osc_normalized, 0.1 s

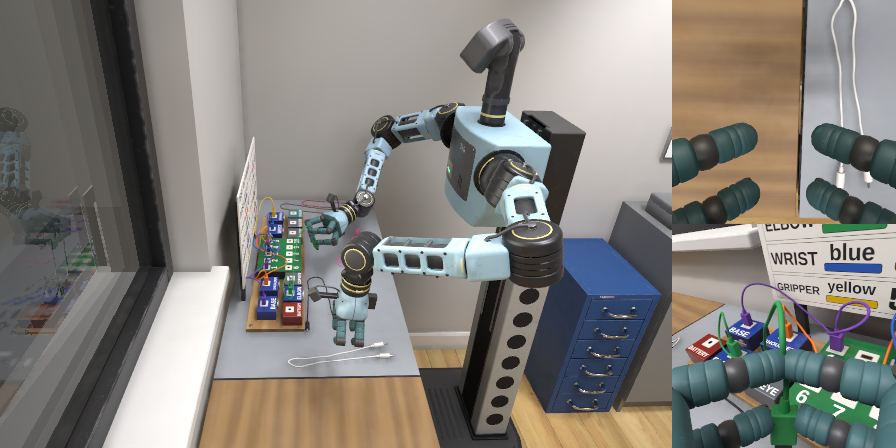R 504 -55 126, 75 62 -22, 60 -78 -17, 0, tips 19 -4 107, 19 5 107, -19 13 107, -19 -13 107. L 435 380 135, 12 0 -99, 0 -100 0, 27, tips 19 22 109, 19 -21 109, -19 -22 109, -19 21 109. Base. Camera 524 1174 854, -7 -87 -48, -100 6 4

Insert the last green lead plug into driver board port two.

[0.059, -0.017, 0.000, -0.027, -0.058, -0.172, 1.00, 0.000, 0.000, 0.000, 0.000, 0.000, 0.000, 0.000, 0.000, 0.000, 0.000, 0.000, 0.000, 0.000, 0.000, 0.000, 0.000, 0.000, 0.000, 0.52, 0.000, 0.000, 0.000, 0.000, 0.000, 0.000, 0.000, 0.000, 0.000, 0.000, 0.000, 0.000, 0.000, 0.000, 0.000]
